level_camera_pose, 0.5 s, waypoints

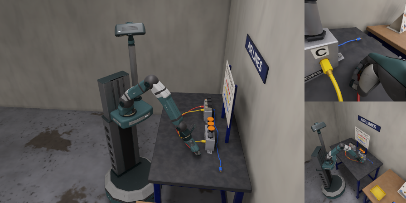R 259 1191 1208, 30 91 29, 32 19 -93, 0, tips 18 39 106, 19 51 107, 7 43 68. Base. Camera 1190, -3 53 85, 100 5 0
R565798552530591529532519407000t500500500i500500500m500500500 B500500500

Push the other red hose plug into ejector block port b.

R551798547542587525516520403000t502508496i502493496
